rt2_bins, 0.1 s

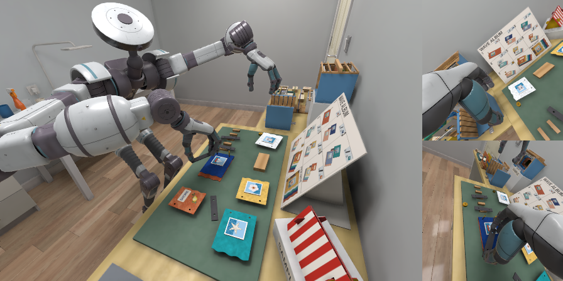R 646 -118 89, -2 -2 -100, 40 92 -3, 64, tips 21 15 153, 30 102 155, 6 98 154. L 700 276 230, 0 1 -100, -100 -4 -1, 77, tips 21 -9 153, 30 -106 154, 6 -106 155. Camera 1048 -542 506, -54 65 -53, 80 60 -7

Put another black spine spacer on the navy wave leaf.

0 130 135 128 128 127 106 149 128 128 128 128 128 128 128 128 128 128 128 128 128 128 128 90 128 128 128 128 128 128 128 128 128
